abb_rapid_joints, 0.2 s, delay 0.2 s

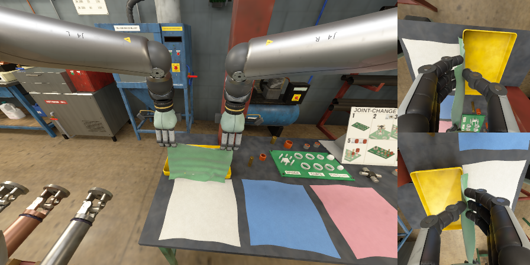R joints 135 13 -122 95 -66 42 -13, 526 -65 214, -1 0 -100, -100 -3 1, 0, tips 0 -5 142, 23 10 147, 0 12 147, -23 9 146. L joints 139 25 -127 102 -68 39 -18, 523 160 214, 0 0 -100, 100 3 0, 0, tips 0 6 143, 23 -10 147, 0 -10 144, -23 -10 147. Torso joints 653. Base. Head 6 37. Camera 141 9 562, 79 8 -61, 10 -100 0
T_ROB_R: MoveAbsJ [135.2,12.9,-122.0,94.9,-66.4,42.4,-13.3], vmax, fine, tool0;
T_ROB_R: g_MoveTo 0.0;
T_ROB_R: Set_thumb [0.0,-5.1,142.2];
T_ROB_R: Set_index [23.0,10.1,146.7];
T_ROB_R: Set_middle [0.0,11.6,146.5];
T_ROB_R: Set_ring [-23.0,9.2,146.5];
T_ROB_L: MoveAbsJ [138.8,24.7,-127.1,102.1,-68.2,39.4,-18.0], vmax, fine, tool0;
T_ROB_L: g_MoveTo 0.0;
T_ROB_L: Set_thumb [0.0,5.6,142.8];
T_ROB_L: Set_index [23.0,-9.8,147.0];
T_ROB_L: Set_middle [0.0,-9.9,144.3];
T_ROB_L: Set_ring [-23.0,-9.8,146.5];
Set_torso [653.5];
Set_base [0.0,0.0,0.0];
Set_head [5.6,37.3];

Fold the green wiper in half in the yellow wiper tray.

T_ROB_R: MoveAbsJ [132.3,11.7,-123.6,91.6,-64.8,40.1,-14.7], vmax, fine, tool0;
T_ROB_R: Set_thumb [0.0,-0.8,140.2];
T_ROB_R: Set_index [23.0,9.9,146.7];
T_ROB_R: Set_middle [0.0,2.9,142.9];
T_ROB_R: Set_ring [-23.0,9.7,146.7];
T_ROB_L: MoveAbsJ [135.7,23.2,-128.4,98.4,-66.7,37.3,-19.6], vmax, fine, tool0;
T_ROB_L: Set_thumb [0.0,1.9,141.0];
T_ROB_L: Set_index [23.0,-10.5,146.9];
T_ROB_L: Set_middle [0.0,-2.9,141.4];
T_ROB_L: Set_ring [-23.0,-9.5,146.4];
Set_base [0.0,0.1,0.0];
